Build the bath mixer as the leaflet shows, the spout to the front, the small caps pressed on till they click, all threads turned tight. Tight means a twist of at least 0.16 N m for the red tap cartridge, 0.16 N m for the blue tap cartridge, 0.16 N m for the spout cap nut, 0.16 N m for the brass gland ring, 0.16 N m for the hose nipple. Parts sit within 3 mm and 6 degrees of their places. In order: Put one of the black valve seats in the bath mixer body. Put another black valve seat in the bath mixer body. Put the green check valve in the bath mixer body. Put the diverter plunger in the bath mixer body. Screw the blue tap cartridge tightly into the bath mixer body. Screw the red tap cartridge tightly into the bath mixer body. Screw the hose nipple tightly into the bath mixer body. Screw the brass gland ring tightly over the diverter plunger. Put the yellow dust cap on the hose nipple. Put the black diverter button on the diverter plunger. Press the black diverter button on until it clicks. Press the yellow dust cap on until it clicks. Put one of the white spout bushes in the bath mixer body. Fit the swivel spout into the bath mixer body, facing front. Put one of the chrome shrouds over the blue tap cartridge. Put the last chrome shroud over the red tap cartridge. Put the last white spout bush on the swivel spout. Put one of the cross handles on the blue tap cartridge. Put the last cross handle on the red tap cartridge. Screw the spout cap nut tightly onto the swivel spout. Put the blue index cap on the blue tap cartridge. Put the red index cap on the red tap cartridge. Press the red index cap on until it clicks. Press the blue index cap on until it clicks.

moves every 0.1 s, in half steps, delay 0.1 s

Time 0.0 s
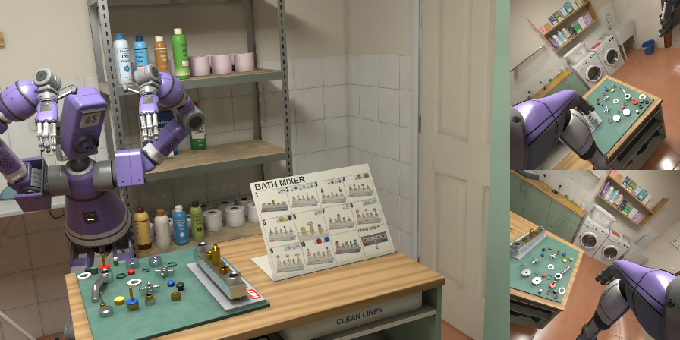C515 R336579678500600500517500402096t515488623i521606624m504606625r487607622e270573697 L405582708500600500483500598096t515512623i521394624m504394625r487393622e431578784

hold
Rm500498500
Ri498500500m500481499r500489501
Ri496500500m500456485r500458494
Ri495500500m502444462r502436467
Rm502458456r503448447
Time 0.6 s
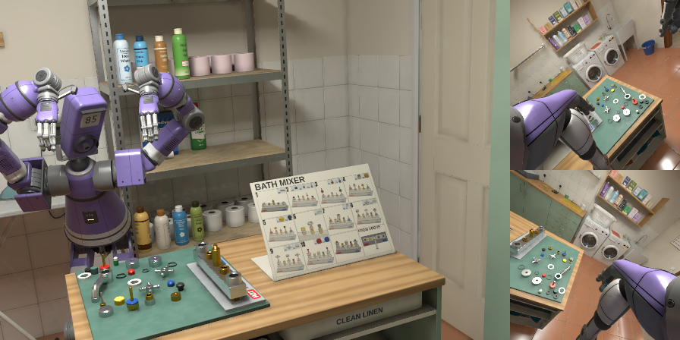C515 R336579678500600500517500402087t515488623i518605624m504574618r487579621e270573697 L405582708500600500483500598096t515512623i521394624m504394625r487393622e431578784

Ri498500500m502481468r502476456
Rr501496478
Rm500499493r500499493
Rm500500495r500500495
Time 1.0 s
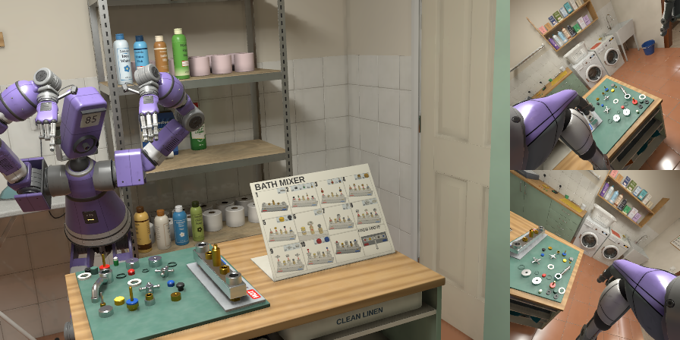C515 R336579678500600500517500402072t515488623i516605624m506543579r490540571e270573697 L405582708500600500483500598096t515512623i521394624m504394625r487393622e431578784

R500496500r500501496 L500496500
R501488502e501490502 L500490500e498488504
R499478503e499480503 L499480503e497478507
R499470503e498470504 L499468503e495468508
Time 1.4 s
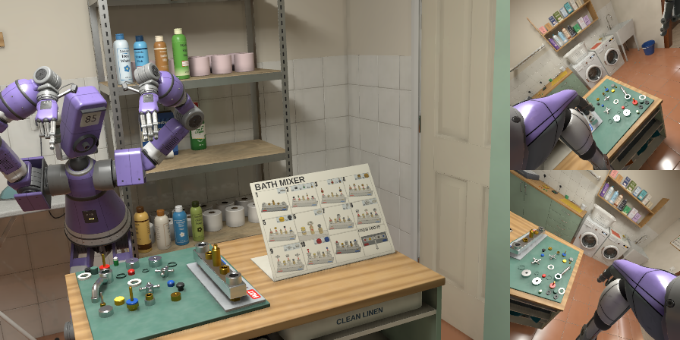C515 R337577678500600500517500402072t515488623i516605624m506544574r490540566e270572697 L405580708500600500483500598096t515512623i521394624m504394625r487393622e430577784

R498462501e499464506 L498460501e494460506
R500452500e502458508 L500452500e493454507
R500448500e505458509 L501450502e490452506
R500450500498500501500e505458509 L501450502497500499500e491454505
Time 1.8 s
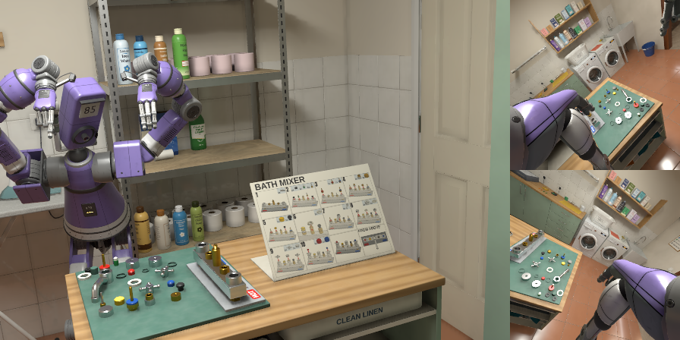C515 R336568678500600500517500402072t515488623i516605624m506544574r490540566e270564699 L405571708500600500483500599096t515512623i521394624m504394625r487393622e429569785

R500456500e501462506 L500456500e494456506
R501458502e500462504 L500458500e496456505
R501458502499500498500e500460504 L498458501e496456505
R500460500e498462504 L498460501e496456505
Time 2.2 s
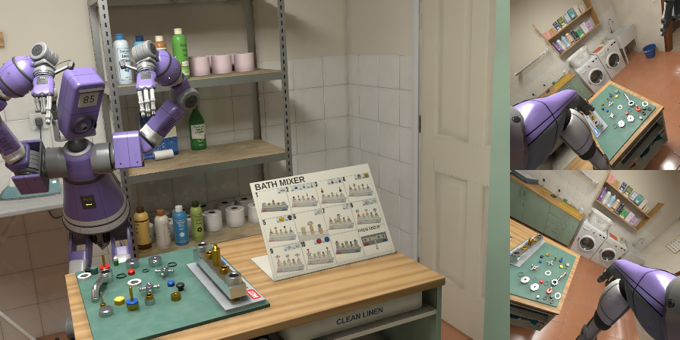C515 R336557679500600499517499402072t515488623i516605624m506544574r490540566e271555700 L405560708500600499483501599096t515512623i521394624m504394625r487393622e428558787

R498460501e499462506 L501460502e496456505
R499454503e501458509 L501456502e494454506
R501458502e501458509 L500458500e497456507
R500462500e499460506 L498462501e498456508
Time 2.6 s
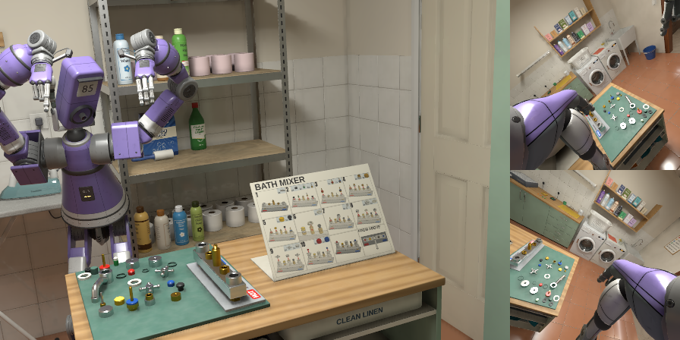C515 R336548679500600499517499402072t515488623i516605624m506544574r490540566e271546702 L405551709500600499483501599096t515512623i521394624m504394625r487393622e426548788

R500456500e498458508 L499456503e496452509
R499454503e499456510 L499454503e495450510
R499456503498500501500e497456511 L499456503e495450510
R498460501e496458512 L500460500e497452511
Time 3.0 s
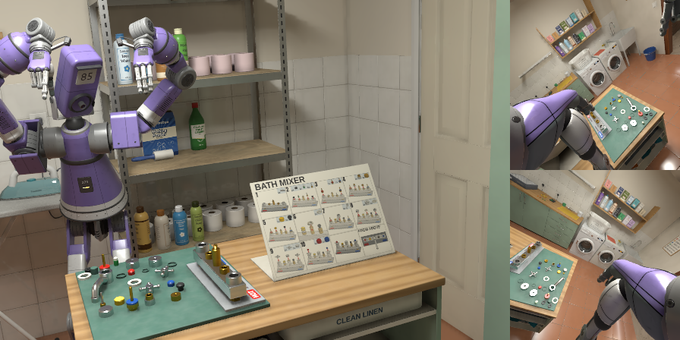C515 R336538679500600499517499402072t515488623i516605624m506544574r490540566e271536704 L405541709500600499483501599096t515512623i521394624m504394625r487393622e425538790

R500458500e497456514 L500460500e496450512
R500462500e497458514 L500462500e496452512
R500462500e498460515 L500462500e496452512
R500462500e496460517 L502462499e494450513
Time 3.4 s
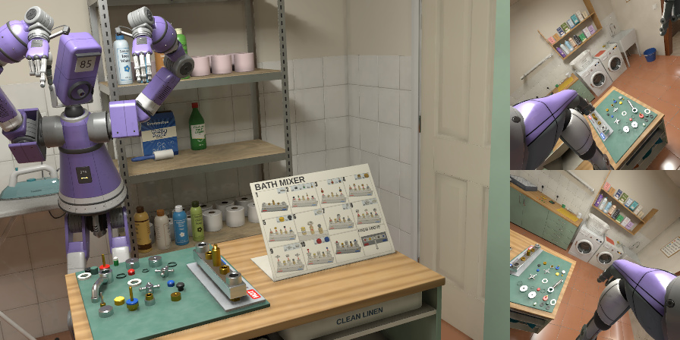C515 R336529680500600498517498402072t515488623i516605624m506544574r490540566e271527707 L405533709500600499483501599096t515512623i521394624m504394625r487393622e424527792

R501466497e497460518 L501464497e492448514
R501478494502500499500e496468517 L500476496e494452513
R502488492e498480513 L502488492e497466507
R501498490503500501500 L503498489503500501500e498484497
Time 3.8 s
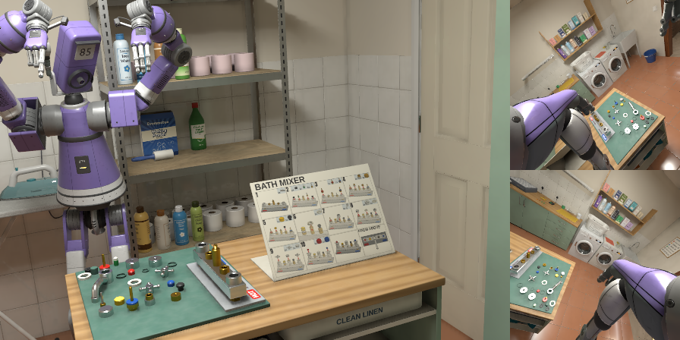C515 R336523679500600499517499402072t515488623i516605624m506544574r490540566e271518711 L405526709500600499483501599096t515512623i521394624m504394625r487393622e423516795

R501506490 L502504492
hold
hold
hold
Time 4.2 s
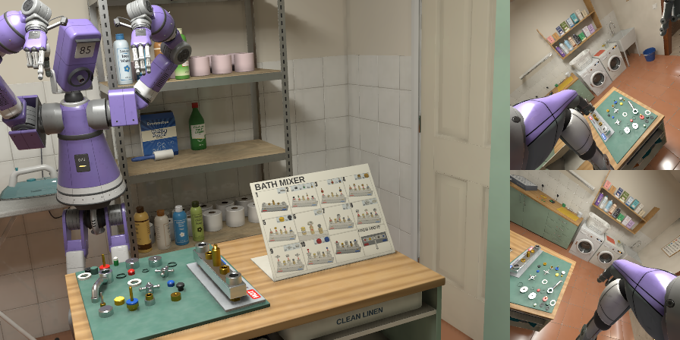C515 R337524677500600501517501401072t515488623i516605624m506544574r490540566e271518711 L405527707500600501483499599096t515512623i521394624m504394625r487393622e422513794

hold
hold
B501502501
B501505502
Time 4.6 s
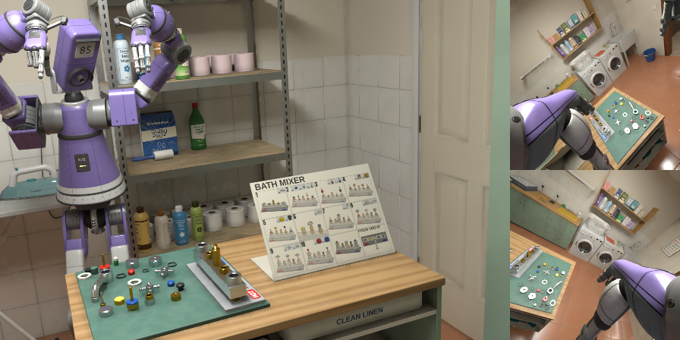C515 R337523677500600500517500402072t515488623i516605624m506544574r490540566e271518711 L405526707500600500483500599096t515512623i521394624m504394625r487393622e422513794

B501507504
B502510505
B503512506
B503514507
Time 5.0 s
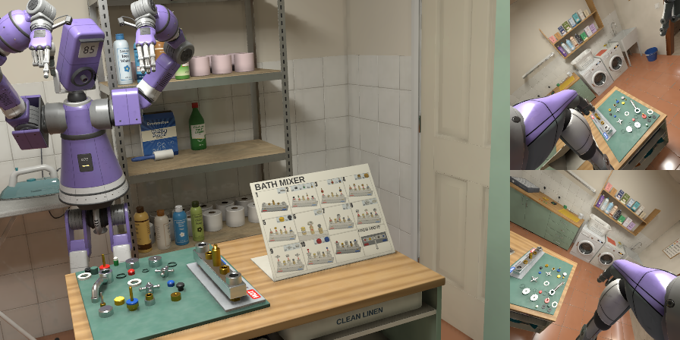C515 R341523678500600500518500402072t515488623i516605624m506544574r490540566e275518710 L409526709500600500482500598096t515512623i521394624m504394625r487393622e425513795

B503516508
B504518509
B504520510
B504522511
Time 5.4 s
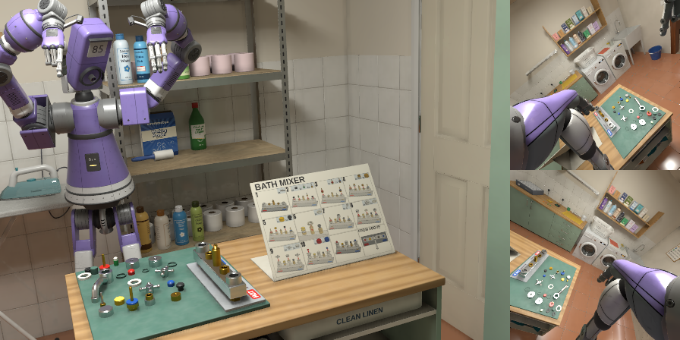C515 R352523678500600500521500402072t515488623i516605624m506544574r490540566e284518709 L419526711500600500479500598096t515512623i521394624m504394625r487393622e432513797

B505524511
B506526512
B506527514
B506529515
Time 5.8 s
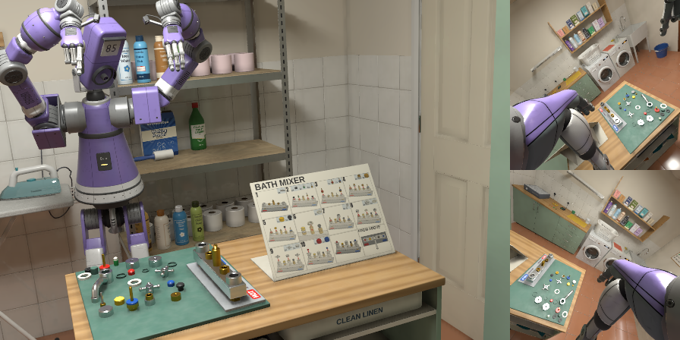C515 R367523679500600500525500403072t515488623i516605624m506544574r490540566e297518708 L433526714500600500475500597096t515512623i521394624m504394625r487393622e442513801

B506531515
B506532516
B507533516
B507535517
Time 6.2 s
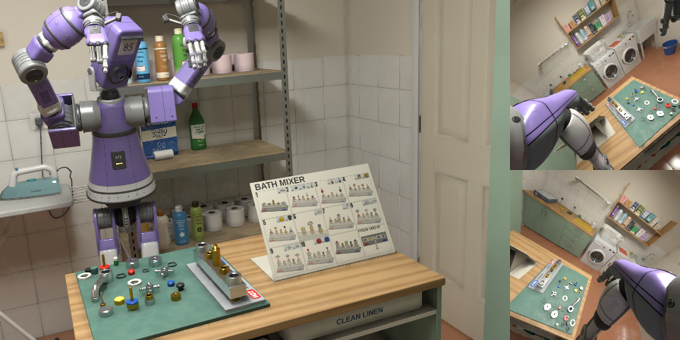C515 R386523681500600500529500404072t515488623i516605624m506544574r490540566e314518706 L450526719500600500471500596096t515512623i521394624m504394625r487393622e455513806

B507536518
B507537518
B508537518
B508538519
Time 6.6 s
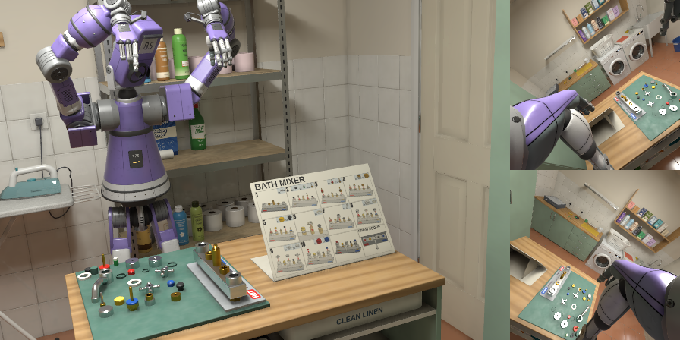C515 R408523684500600500534500406072t515488623i516605624m506544574r490540566e334518706 L470526726500600500466500594096t515512623i521394624m504394625r487393622e470513813

B508539520
B508540520
B508539519
B508540519
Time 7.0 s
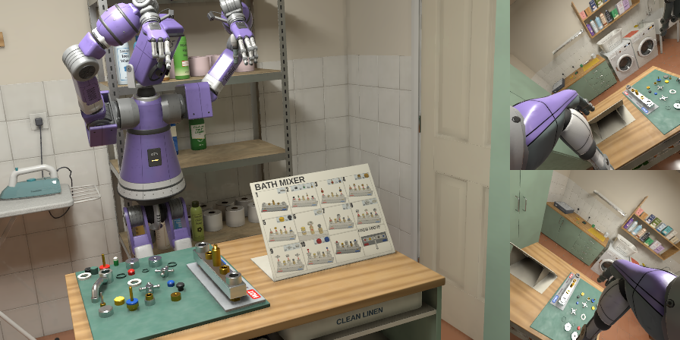C515 R431523689500600500540500408072t515488623i516605624m506544574r490540566e356518706 L490526735500600500460500592096t515512623i521394624m504394625r487393622e485513822

B508541520
B508540520
B508539520
B508539519
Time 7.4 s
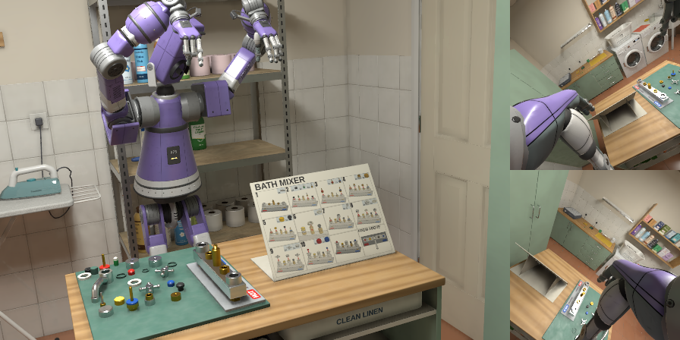C515 R454523696500600500546500411072t515488623i516605624m506544574r490540566e379518708 L511526745500600500455500589096t515512623i521394624m504394625r487393622e500513831

B507539519
B507538519
B508538519
B508536518
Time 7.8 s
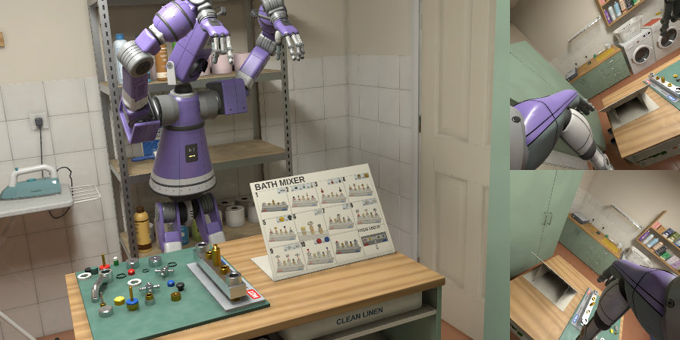C515 R476523704500600500551500414072t515488623i516605624m506544574r490540566e401518712 L530526756500600500449500586096t515512623i521394624m504394625r487393622e514513842

B507536517
B507534516
B507533516
B506532516
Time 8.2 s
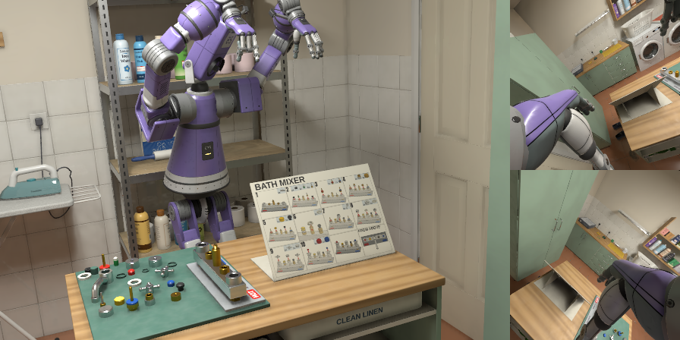C515 R496523712500600500555500417072t515488623i516605624m506544574r490540566e420518716 L547526767500600500445500583096t515512623i521394624m504394625r487393622e527513852

B506530515
B506528514
B506527513
B505525513
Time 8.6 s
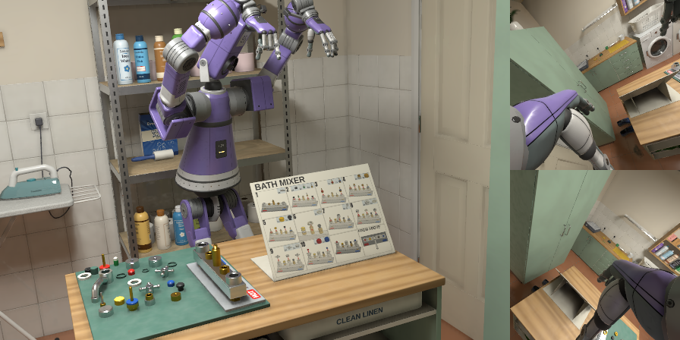C515 R513523720500600500559500419072t515488623i516605624m506544574r490540566e437518720 L561526777500600500441500581096t515512623i521394624m504394625r487393622e537513861

B504523512
B504521511
B504519509
B504517508
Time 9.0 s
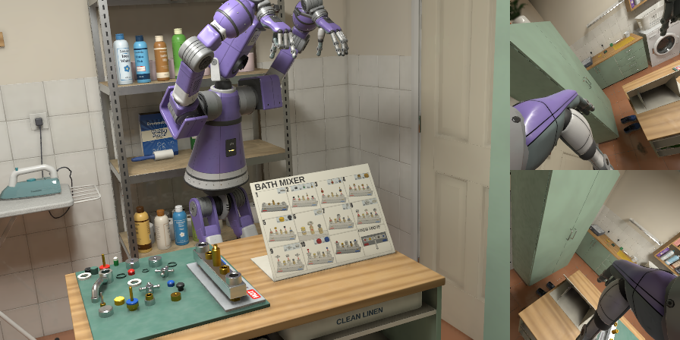C515 R525523726500600500562500421072t515488623i516605624m506544574r490540566e450518724 L571526785500600500438500579096t515512623i521394624m504394625r487393622e545513869

B504515507
B503513507
B502511505
B502509504
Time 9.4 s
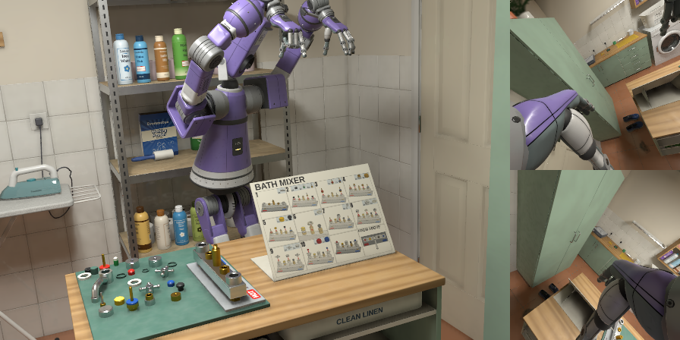C515 R533523730500600500563500423072t515488623i516605624m506544574r490540566e458518727 L578526790500600500437500577096t515512623i521394624m504394625r487393622e550513873

B501506503
B501503502
hold
hold
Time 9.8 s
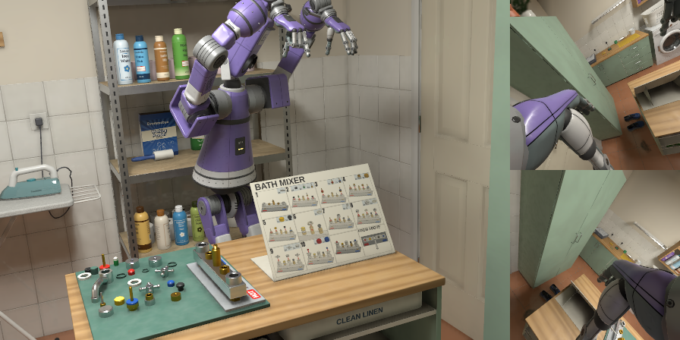C515 R535523732500600500564500423072t515488623i516605624m506544574r490540566e462518728 L580526792500600500436500577096t515512623i521394624m504394625r487393622e552513876

hold
hold
hold
hold
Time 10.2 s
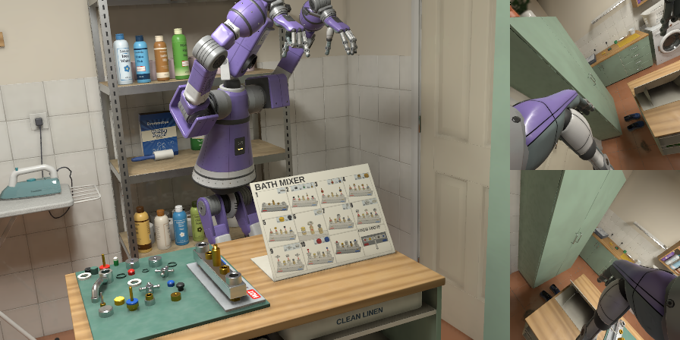C515 R535523732500600500564500423072t515488623i516605624m506544574r490540566e461518728 L579526792500600500436500577096t515512623i521394624m504394625r487393622e552513875

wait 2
R500502500
R502504499504498500500
R503508498508494498500
R503514498512492497500
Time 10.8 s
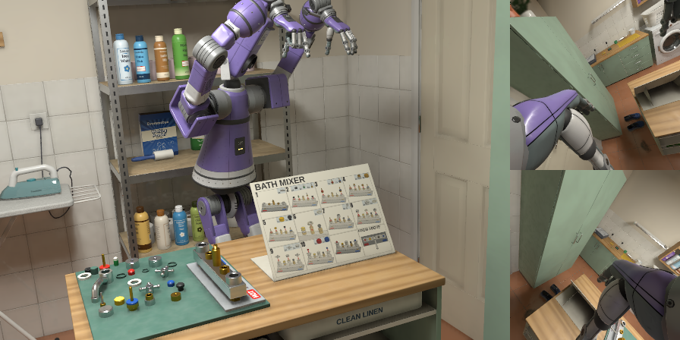C515 R535524732500600501564501423072t515488623i516605624m506544574r490540566e462518728 L579526792500600500436500577096t515512623i521394624m504394625r487393622e552513875

R504518500516488495500
R506522499520486495500e487522475
R506526499524484493500e482526471
R504526500530484491500e485534467
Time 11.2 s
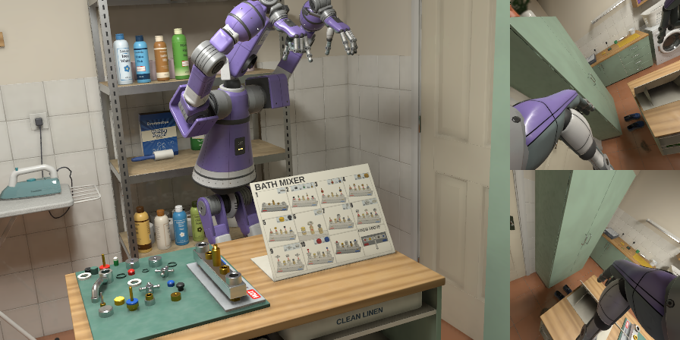C515 R536527732503599513571507430072t515488623i516605624m506544574r490540566e460522723 L579526792500600500436500577096t515512623i521394624m504394625r487393622e552513875

R500526500535482488500e483544461
R500526500538482486500e475550459
R497524499539482483500e473552460
R493518500544482480500e466558460
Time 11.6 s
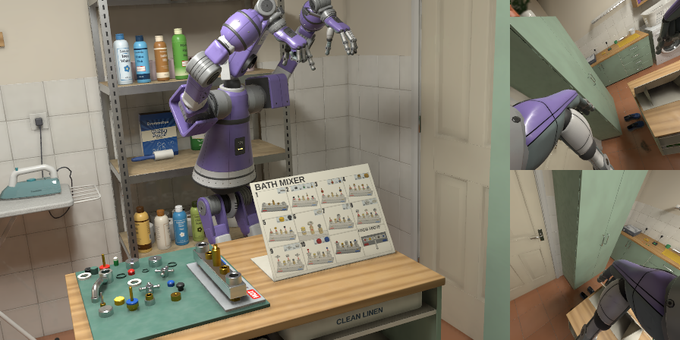C515 R537533733508592537580516443072t515488623i516605624m506544574r490540566e455531715 L580526792500600500436500577096t515512623i521394624m504394625r487393622e552513875

R487514498547484478500e460564461
R482508494551488476500e455568465
R477502489556490473500e450574468
R471494480558494472500e441576473
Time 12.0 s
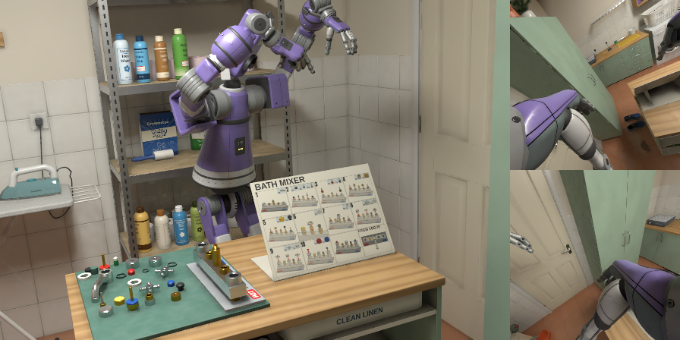C515 R535535734516572568589519459072t515488623i516605624m506544574r490540566e447545707 L579526792500600500436500577096t515512623i521394624m504394625r487393622e552513875

R463488471558500469500e435576479
R457484461561504469500e428578486
R451480451561508469500e424570495
R447482436561514469500e418568504
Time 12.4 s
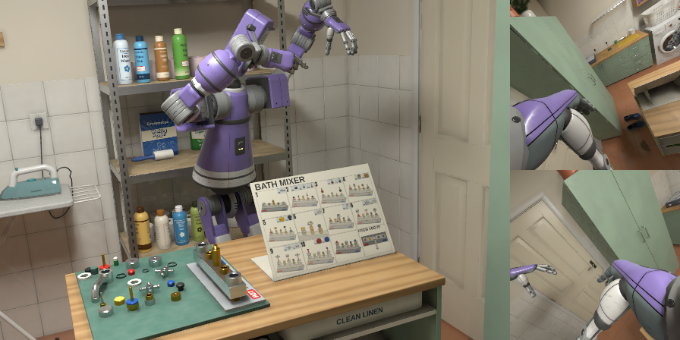C515 R527531729528530591594513467072t515488623i516605624m506544574r490540566e433561702 L580526792500600500436500577096t515512623i521394624m504394625r487393622e552514875

R439480425562522471500e411562512
R435484413564526475500e408552522
R431490404564532477500e408540531
R428498399562536483500e405528540
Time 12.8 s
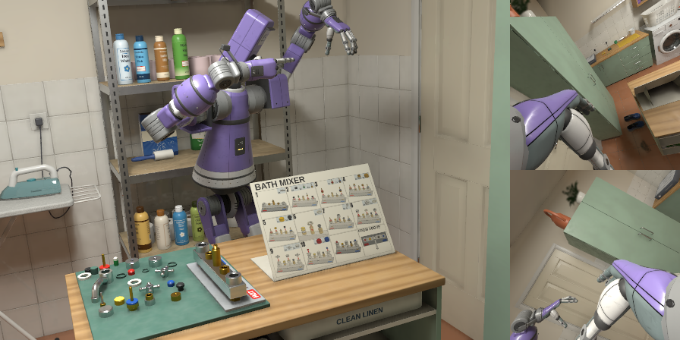C515 R515525713543480588590510458072t515488623i516605624m506544574r490540566e414574705 L579526792500600500436500577096t515512623i521394624m504394625r487393622e552514875

R430510398561540488500e408512545
R430524395560544494500e410496548
R434534400557546500500e417478551
R438548404556548508500
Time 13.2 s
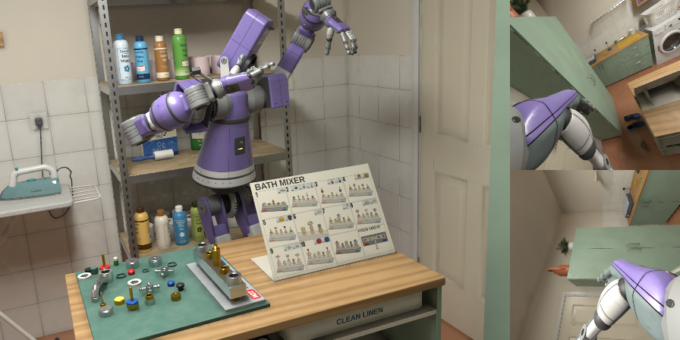C515 R500526688562441552575525439072t515488623i516605624m506544574r490540566e393577715 L579526792500600500436500577096t515512623i521394624m504394625r487393622e552513875

R440562403559554513500
R444584401561558519500
R442602402561562523500
R437612412560562524500
